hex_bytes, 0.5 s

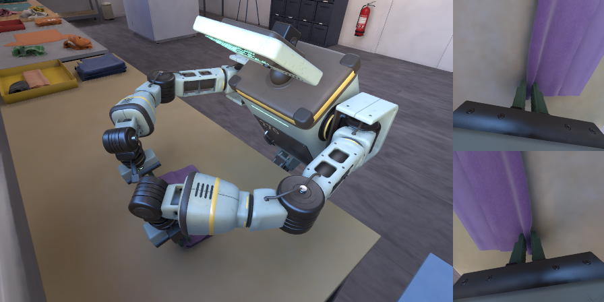R -241 609 605, 22 96 15, -82 26 -50, 11. L -113 607 399, 22 96 16, 80 -27 53, 11. Base. Camera 626, 0 61 79, 100 0 0

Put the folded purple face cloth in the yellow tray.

7FC7D77A97C07FA7ECF2980A82C7A784E7F57FDF33800800800
